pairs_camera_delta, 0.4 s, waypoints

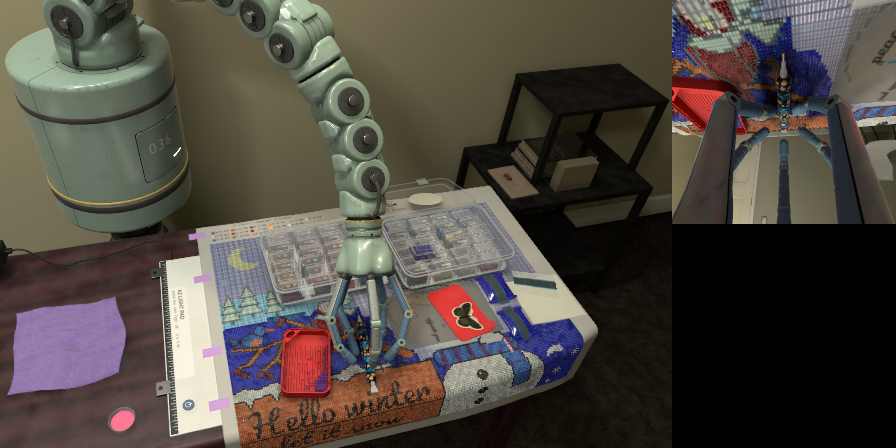R 54 214 921, 5 99 10, 69 4 -73, 48, tips 0 -30 191, 28 -9 191, 18 24 191, -18 24 191, -28 -9 191. Camera 1544, 4 -74 -67

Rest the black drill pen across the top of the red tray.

position x=-1 y=+0 z=+4 grip=-9 thumb thumb_x=+0 thumb_y=+5 thumb_z=+0 index index_x=-5 index_y=+1 index_z=+0 middle middle_x=-2 middle_y=-3 middle_z=+0 ring ring_x=+2 ring_y=-3 ring_z=+0 little little_x=+3 little_y=+1 little_z=+0
